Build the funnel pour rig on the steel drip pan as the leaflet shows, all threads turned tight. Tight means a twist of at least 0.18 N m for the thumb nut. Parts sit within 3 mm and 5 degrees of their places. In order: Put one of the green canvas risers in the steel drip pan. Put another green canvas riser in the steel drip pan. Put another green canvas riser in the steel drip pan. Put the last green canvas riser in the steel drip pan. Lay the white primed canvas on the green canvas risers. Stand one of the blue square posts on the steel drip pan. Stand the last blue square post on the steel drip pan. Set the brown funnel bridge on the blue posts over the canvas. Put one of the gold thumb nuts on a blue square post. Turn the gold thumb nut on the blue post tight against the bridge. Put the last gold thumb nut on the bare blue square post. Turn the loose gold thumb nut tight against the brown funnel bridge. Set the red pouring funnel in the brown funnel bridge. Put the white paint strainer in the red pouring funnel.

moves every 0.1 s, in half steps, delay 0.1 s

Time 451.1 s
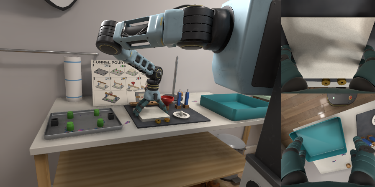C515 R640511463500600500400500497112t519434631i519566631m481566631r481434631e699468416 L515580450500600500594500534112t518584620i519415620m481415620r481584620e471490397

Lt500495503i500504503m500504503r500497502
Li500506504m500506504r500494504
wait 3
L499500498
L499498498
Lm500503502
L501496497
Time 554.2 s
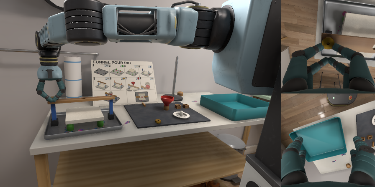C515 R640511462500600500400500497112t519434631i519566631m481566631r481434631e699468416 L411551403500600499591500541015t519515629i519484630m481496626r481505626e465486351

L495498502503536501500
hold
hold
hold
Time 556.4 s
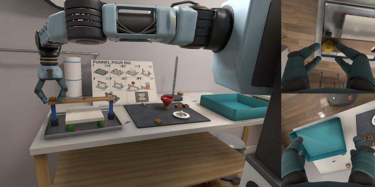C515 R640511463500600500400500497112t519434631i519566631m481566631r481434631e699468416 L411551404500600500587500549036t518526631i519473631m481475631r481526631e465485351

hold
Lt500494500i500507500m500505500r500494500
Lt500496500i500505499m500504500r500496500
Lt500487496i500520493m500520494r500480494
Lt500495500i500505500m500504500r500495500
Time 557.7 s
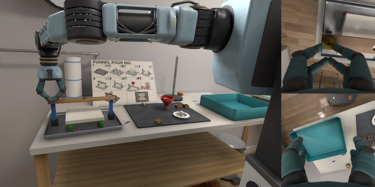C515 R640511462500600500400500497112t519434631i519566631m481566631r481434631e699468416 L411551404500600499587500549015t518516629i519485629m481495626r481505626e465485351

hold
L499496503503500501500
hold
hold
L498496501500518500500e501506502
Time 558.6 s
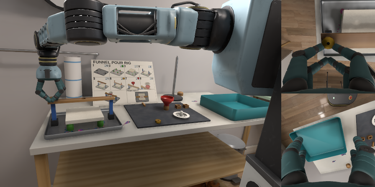C515 R640511462500600500400500497112t519434631i519566631m481566631r481434631e699468416 L410551403500600499595500530014t519516629i519485629m481495626r481505626e465486351

hold
Lt500483491i500530478m500531477r500469477
L502498505t500486494i500523484m500529480r500471480
L502498505500502500500t500509507i500488507m500490505r500510505
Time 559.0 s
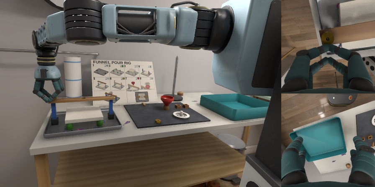C515 R640511462500600500400500497112t519434631i519566631m481566631r481434631e699468416 L410550403500600500598500520000t518505625i519498624m481495626r481505626e465486351

Lt500503503i500501501m500504499r500496499
Lt500496498i500511495m500516492r500485492
Lt500493496i500512494m500516492r500484492
Lt500500499i500503499m500507496r500493496
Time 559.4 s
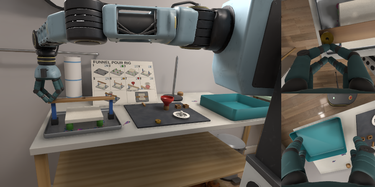C515 R640511462500600500400500497112t519434631i519566631m481566631r481434631e699468416 L410550403500600500598500519000t518506627i519499625m481495628r481506628e465486351

Lt500513503i500486504m500491501r500509501
Lt500520504i500475506m500480503r500520503
Lt500519503i500473505m500480503r500520503
Lt500511502i500471505m500485502
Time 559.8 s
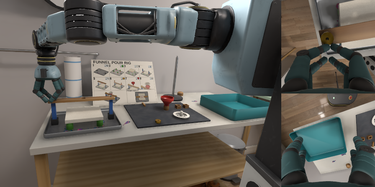C515 R640511462500600500400500497112t519434631i519566631m481566631r481434631e699468416 L410550403500600500598500519012t518520630i519492627m481484630r481516630e465486351

Li500471504
Li500484501
Li500500501
Li500506500
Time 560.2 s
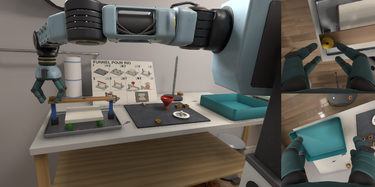C515 R640511463500600500400500497112t519434631i519566631m481566631r481434631e699468416 L409551404500600500598500519046t518528631i519465631m481474631r481526631e465486352

Li500507500
hold
hold
L504500500500478500500t500499500
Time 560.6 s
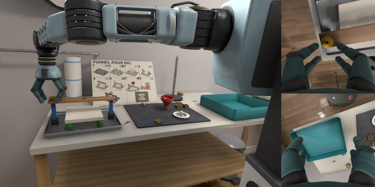C515 R640511463500600500400500497112t519434631i519566631m481566631r481434631e699468416 L410550404500600500598500519040t518528631i519472631m481473631r481527631e465486352

L510498502500454500500t500494499i500507499m500507499r500493499
L513498505501422502500t500499500i500501500m500501500r500499500e501506497
L514498511501402502500t500493498i500510498m500510498r500490498
L513498514500388500500t500501500i500499500m500498500r500502500
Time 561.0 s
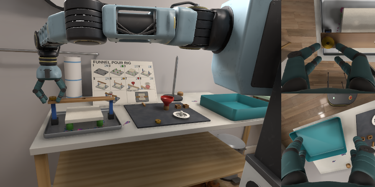C515 R640511463500600500400500497112t519434631i519566631m481566631r481434631e699468416 L411550405500600500587500549033t518525631i519475631m481476630r481524631e465486351

L512500517500384500500m500497501r500503501
L508500518500382500500t500504501r500505501
L507500521500382500500e498502516
L503498523500384500500t500501500e497502519
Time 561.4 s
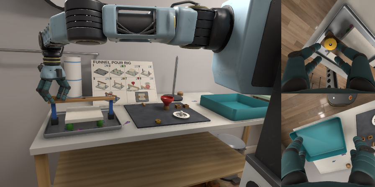C515 R640511463500600500400500497112t519434631i519566631m481566631r481434631e699468416 L412551408500600500534500594034t518526631i519475631m481475631r481525631e465485353

L501498522501386502500e496504521
L497498519501402502500t500499500
L498498514500422500500
L499498507500452500500
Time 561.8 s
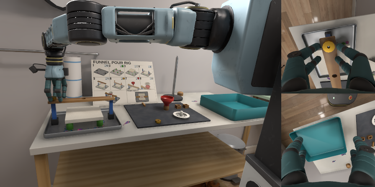C515 R640511463500600500400500497112t519434631i519566631m481566631r481434631e699468416 L412551412500600500464500593035t518526631i519475631m481474631r481525631e464486357

hold
hold
hold
hold
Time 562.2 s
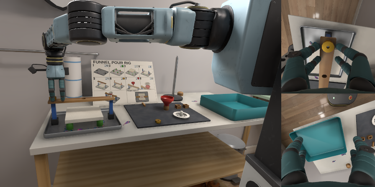C515 R640511463500600500400500497112t519434631i519566631m481566631r481434631e699468416 L412551413500600500455500589034t518525631i519475631m481474631r481525631e464485357

Lt500489500i500511500m500511500r500489500
L503498497500502500500t500495499i500506499m500508498r500493499
Lt500496500i500503500m500504500r500497500
Li500499500r500495500
Lt500499500r500496501
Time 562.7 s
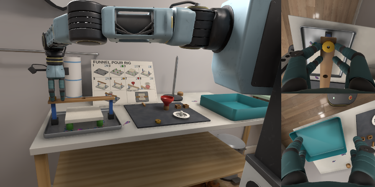C515 R640511463500600500400500497112t519434631i519566631m481566631r481434631e699468416 L412551413500600500456500590026t518521631i519479631m481479631r481519631e464485357

hold
Lt500493498i500509498m500510497r500493498
Lt500486495i500520493m500521492r500484492
Lt500480491i500529487m500531485r500475486
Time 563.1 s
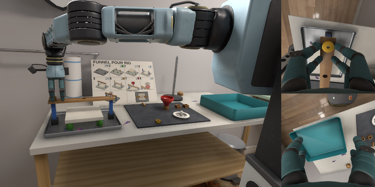C515 R640511463500600500400500497112t519434631i519566631m481566631r481434631e699468416 L412551413500600500456500590024t518520631i519480631m481479631r481515631e464485357

Lr500474485
Lt500482492i500527487r500474486
hold
hold
L502498495503520501500
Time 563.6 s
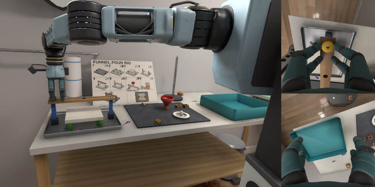C515 R640511463500600500400500497112t519434631i519566631m481566631r481434631e699468416 L412551413500600499456501590022t518518630i519480631m481479631r481515631e464485357

L503498492503540501500
L504498489501554502500
L504498489500554500500
L507498490498540501500t500487495m500509496r500473486
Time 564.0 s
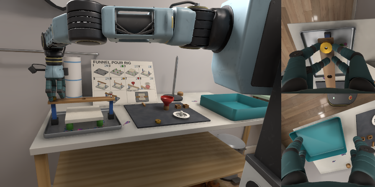C515 R640511463500600500400500497112t519434631i519566631m481566631r481434631e700468416 L412551412500600501481499598020t518513629i519477631m481506620r481518631e464485356

Lm500499502
hold
hold
hold
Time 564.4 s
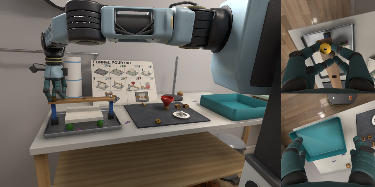C515 R640511463500600500400500497112t519434631i519566631m481566631r481434631e700468415 L412551412500600501488499599020t518513629i519476631m481505621r481520632e464485355

L508498492497502499500t500492497i500525491r500476490
L508498494497496499500t500497499i500509498r500491498
L507498495497492499500t500501500i500499500r500501500
L507496497500488500500t500503500i500496500m500497500r500504500
L504496500500478500500t500504500i500494500m500495501r500506500
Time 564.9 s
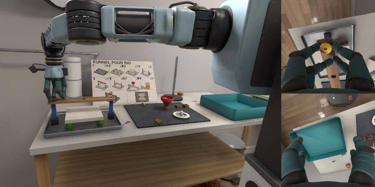C515 R640511463500600500400500497112t519434631i519566631m481566631r481434631e700468415 L412551412500600500483500599023t518515630i519476631m481505621r481521632e464485355

L502496504500466500500t500508501i500493500m500480507r500506500
L498498505500460500500t500509501i500499500m500477508r500503500
L498498505500460500500i500503500m500478507
L499498503500472500500t501503501m500486504
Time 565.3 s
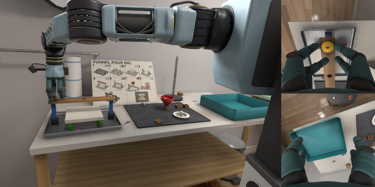C515 R640511463500600500400500497112t519434631i519566631m481566631r481434631e699468416 L412551412500600500461500592037t518525631i519472631m481484629r481526632e464485357

Lm500491502r500499499
hold
hold
L504498498t500494500i500506500m500505501r500494500
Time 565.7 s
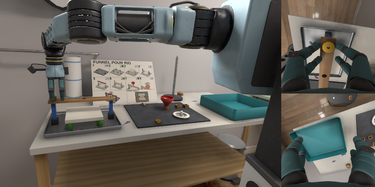C515 R640511463500600500400500497112t519434631i519566631m481566631r481434631e699468416 L412550413500600500455500589036t519526631i519474631m481476631r481525631e464485357

L504498500500502500500t500497499i500503499m500502500r500498500
Lt500491498i500513497m500512497r500488497
Lt500495500i500505500m500505500r500495500
Lt500501501i500499501
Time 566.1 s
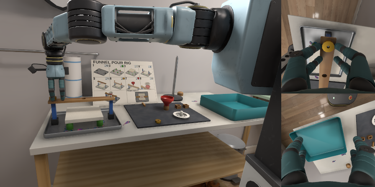C515 R640511463500600500400500497112t519434631i519566631m481566631r481434631e699468416 L412551413500600500456500590024t519520630i519480630m481482630r481519630e464485357

Lm500502501r500498501
Lt500497499i500504499r500499500
Lt500489496i500516494m500512495r500488495
Lt500482493i500526489m500522489r500478490
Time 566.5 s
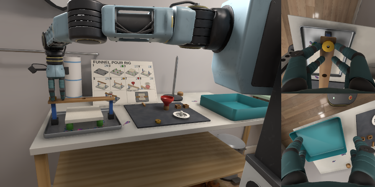C515 R640511463500600500400500497112t519434631i519566631m481566631r481434631e699468416 L412551413500600500456500590024t519520631i519480631m481487630r481515630e464485357

Lt500480492i500530486m500524487r500476487
Lm500516491r500484491
Lr500485492
hold
L503496497500504500500
